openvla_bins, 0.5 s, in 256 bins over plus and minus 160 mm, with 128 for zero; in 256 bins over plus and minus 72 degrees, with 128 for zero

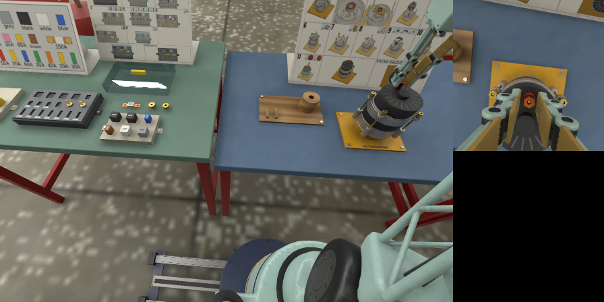R 563 -229 641, 1 52 86, 100 8 -6, 26. Base. Camera 1443, 0 -53 -85

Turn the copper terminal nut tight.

128 120 114 128 128 128 73 128 128 128
